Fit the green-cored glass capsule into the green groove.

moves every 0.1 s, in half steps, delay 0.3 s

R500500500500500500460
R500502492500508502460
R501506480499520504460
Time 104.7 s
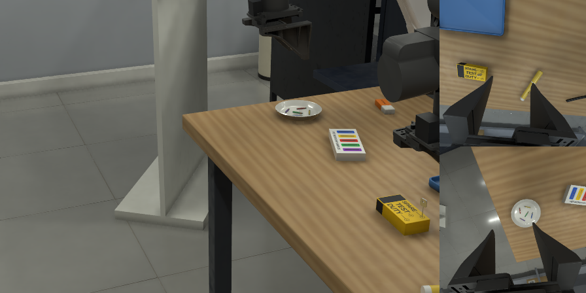C524 R540601584500600499529499404075 L584606443501600501530501405075

R501516471499530506471
R501526463499534506500
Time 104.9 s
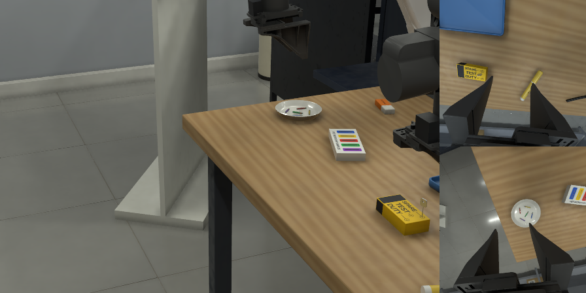C524 R540601583500600499529499404051 L584606443501600501530501405075

R499536463498538508500
R498544467498538508500
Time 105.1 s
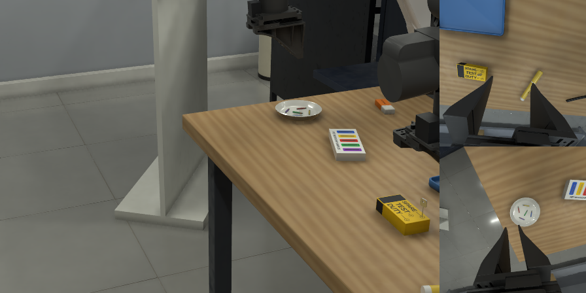C524 R539602581499600499521499402012 L583606443501600501530501405075

R499550473498538508500
R499552479498538508500
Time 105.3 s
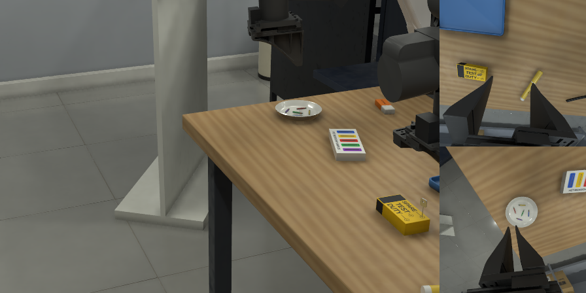C524 R539606578498600499509499400011 L583606443501600501530501405075

R500546485498540510500
R501536490498538508500
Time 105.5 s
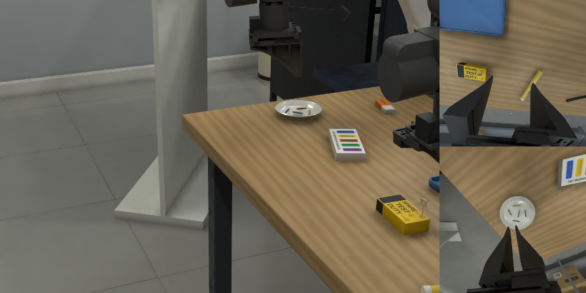C524 R539611575496600498496498400011 L583606443501600501530501405075

R500524494498536508500
R498514500498530508500
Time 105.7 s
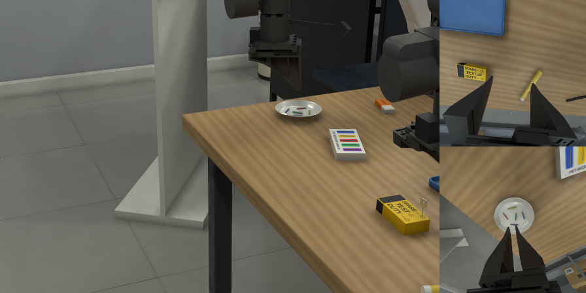C524 R539617573494600498483497401011 L583606443501600501530501405075

R498504501500520506500
R500498500501510504500
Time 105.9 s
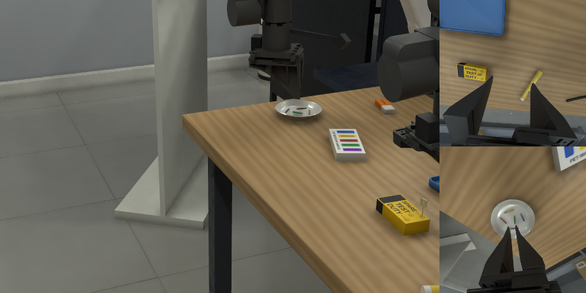C524 R539621572492600499471496404011 L583606443501600501530501405075

hold
hold
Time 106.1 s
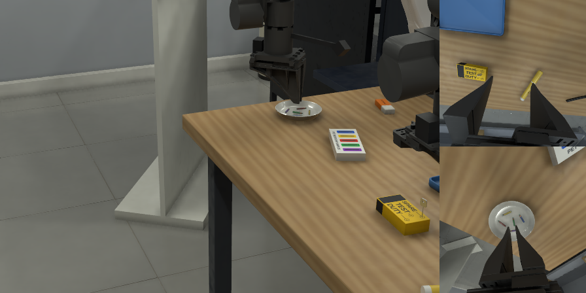C524 R539622572490599499462495408011 L584606443501600501530501405075

hold
hold
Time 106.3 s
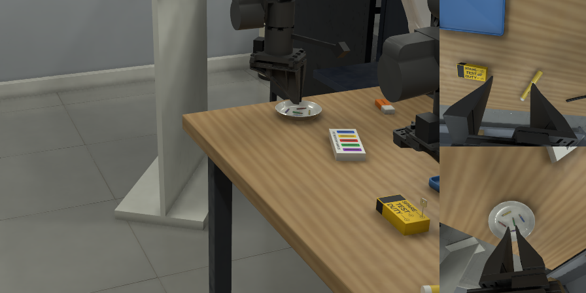C524 R539622572489599500460495409011 L584606443501600501530501405075

hold
R500512498502500500500
R503526495502500499500
R505530495
R505530495502500499500
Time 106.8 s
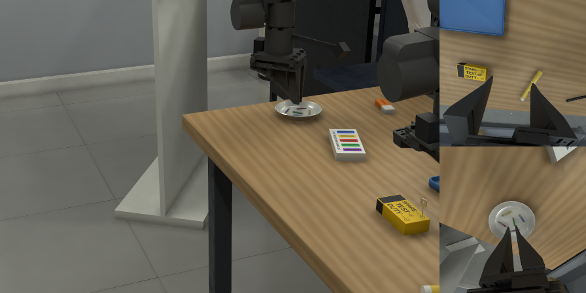C524 R539623572490599500460495409011 L584606443501600501530501405075

R505526497
R507522498
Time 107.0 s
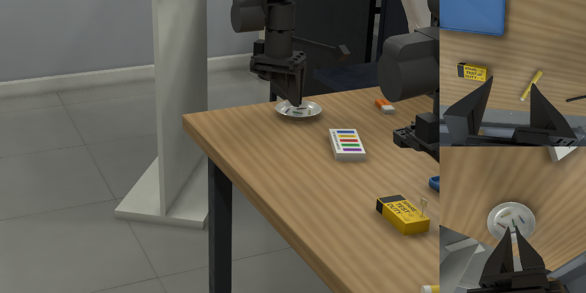C524 R539624571489599500460495408011 L583606443501600501530501405075

hold
hold
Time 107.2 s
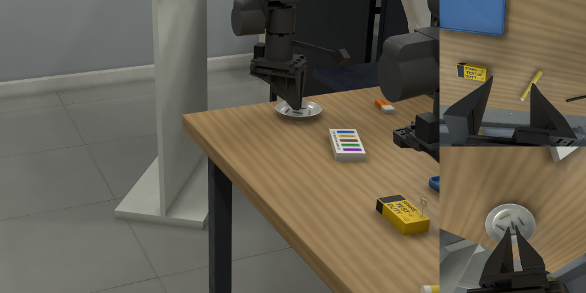C524 R539626571489599500460495408011 L584606443501600501530501405075

R502510500
hold
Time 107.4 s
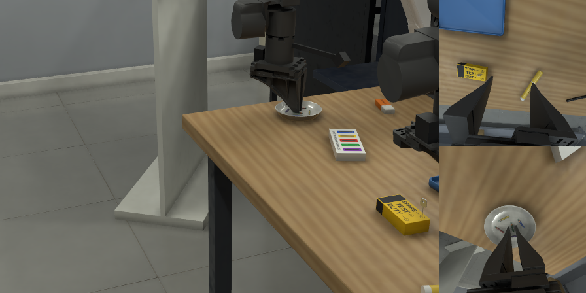C524 R539627571489599500460496408011 L583606443501600501530501405075

hold
hold
hold
hold
R502510500
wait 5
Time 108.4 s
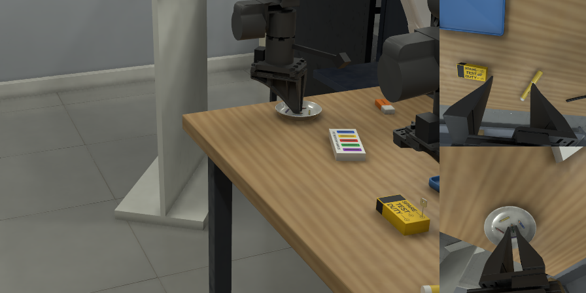C524 R539627571489599500460496408011 L583606443501600501530501405075

hold
hold
R502510500500500498494
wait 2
R504510499
hold
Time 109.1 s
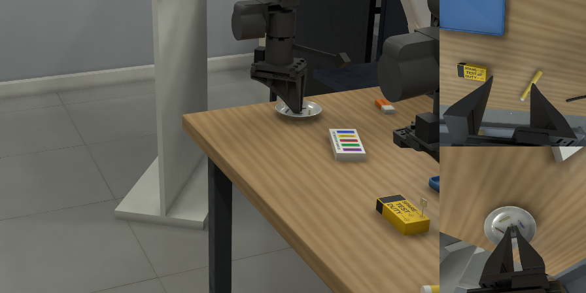C524 R539627571489599500460495408007 L583606443501600501530501405075

hold
R501488496500496500500
R501466490498492501500
R504448476497488503500
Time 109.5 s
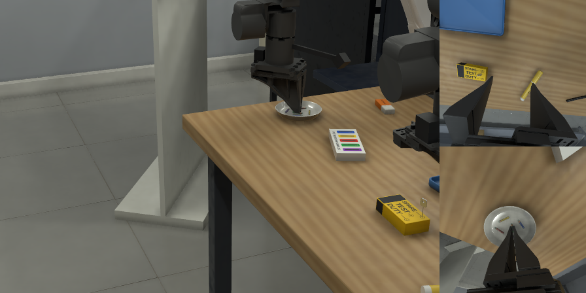C524 R539627571489599500460495408003 L583606443501600501530501405075

R508438459497486505500
R520446437497484503500
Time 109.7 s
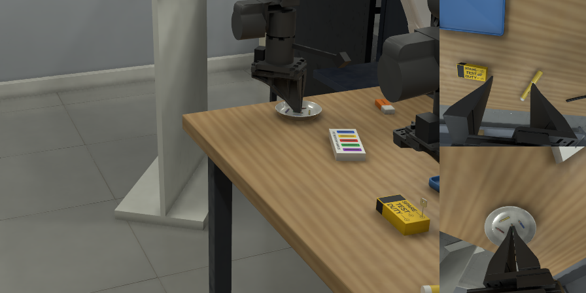C524 R539626571490599500461496408003 L584606443501600501530501405075

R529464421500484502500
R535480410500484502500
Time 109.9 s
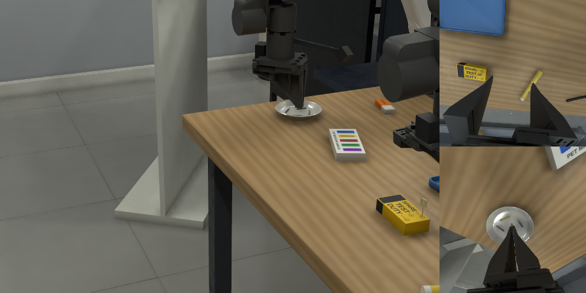C524 R541623569490600499464496407003 L584606443501600501530501405075

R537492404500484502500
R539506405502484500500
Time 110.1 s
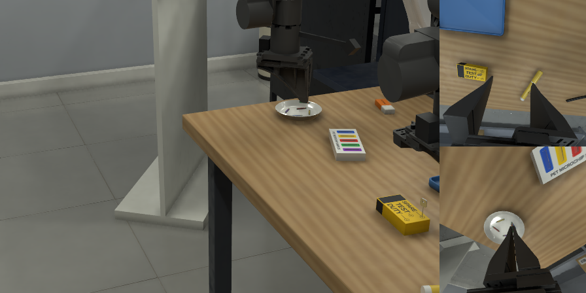C524 R543619562490600499470496405003 L583606443501600501530501405075

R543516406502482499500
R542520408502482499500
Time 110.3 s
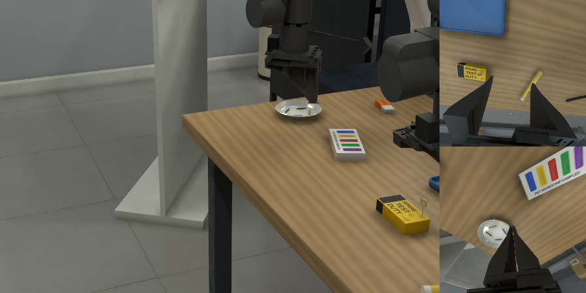C524 R546616553489599497475494403003 L583606443501600501530501405075

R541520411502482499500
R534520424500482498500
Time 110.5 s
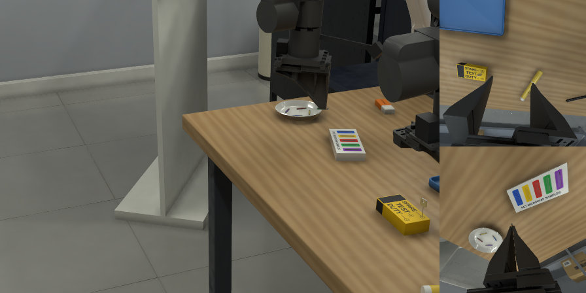C524 R550617544488599497480494402003 L583606443501600501530501405075

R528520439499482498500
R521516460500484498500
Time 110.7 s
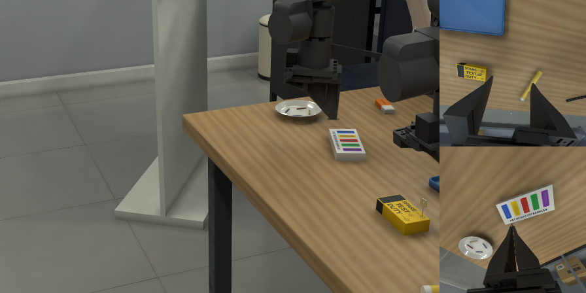C524 R554619535489599496486494401003 L583606443501600501530501405075

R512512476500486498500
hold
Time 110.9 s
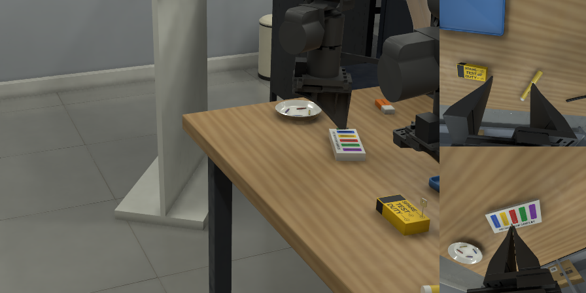C524 R557620528490599495492494400003 L583606443501600501530501405075

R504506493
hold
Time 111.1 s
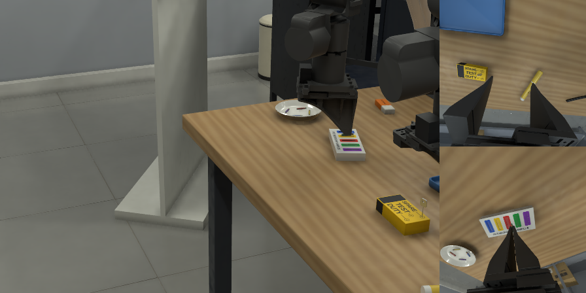C524 R559621525490599494497494400003 L583606443501600501530501405075

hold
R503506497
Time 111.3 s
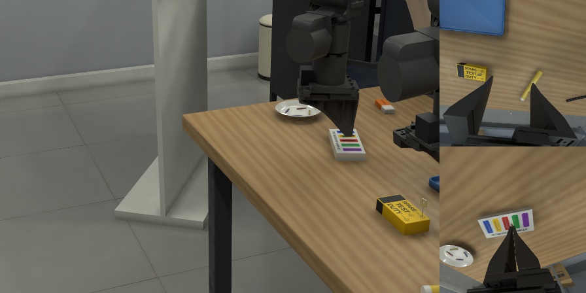C524 R559622524490599494499494400003 L584606443501600501530501405075

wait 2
R506514491
R508522485500500498500
R508524485
R507520489
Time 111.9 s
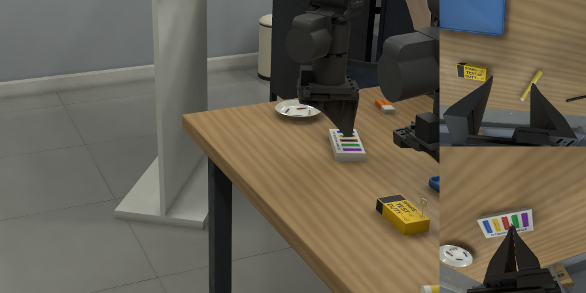C524 R559622524490599494499494400003 L583606443501600501530501405075

R508514494
R507512498503500497500
